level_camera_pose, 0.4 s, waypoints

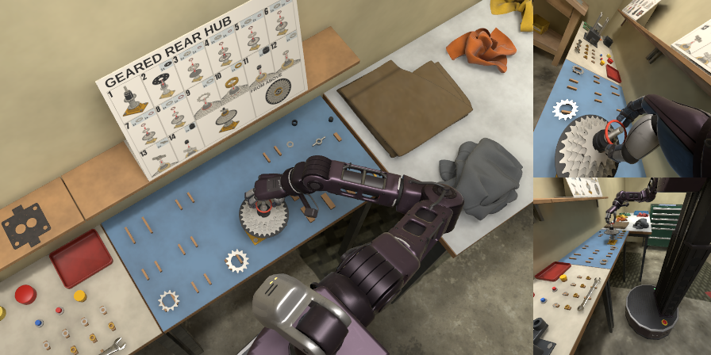R -14 1295 496, -13 99 2, -99 -13 1, 37, tips 13 14 104, 20 64 105, 5 64 105, -8 34 51, -18 34 46. Base. Camera 2256, -1 92 40, 100 1 0
R497824374487599502401487501037t500500500i500500500m500500500r500500500l500500500 B500500500

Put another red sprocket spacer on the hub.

R497827374487599503401487500022t500504499i499497500m500499500r500500501
